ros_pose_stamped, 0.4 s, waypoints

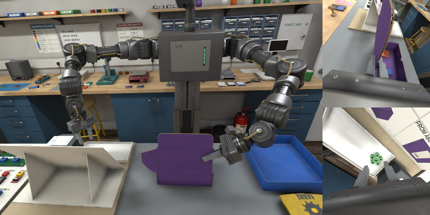R 455 -537 114, 0 0 -100, 81 -59 0, 43. L 633 33 175, -7 -84 -54, -100 8 0, 7. Base. Camera 1164 -74 673, -88 -9 -47, -7 100 -5
right_pose: {position: {x: 0.4555, y: -0.5373, z: 0.1139}, orientation: {x: 0.893, y: 0.451, z: 0.003, w: 0.000}}
right_gripper: {position: 0.0431}
left_pose: {position: {x: 0.6330, y: 0.0329, z: 0.1754}, orientation: {x: 0.595, y: -0.644, z: 0.326, w: 0.353}}
left_gripper: {position: 0.0070}
base: {forward: 0.0000, left: 0.0000, turn_left: 0.000}

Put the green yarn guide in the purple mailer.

right_pose: {position: {x: 0.4493, y: -0.5484, z: 0.0293}, orientation: {x: 0.893, y: 0.450, z: 0.002, w: 0.001}}
right_gripper: {position: 0.0741}
left_pose: {position: {x: 0.6338, y: 0.0340, z: 0.1719}, orientation: {x: 0.595, y: -0.646, z: 0.325, w: 0.349}}
left_gripper: {position: 0.0000}
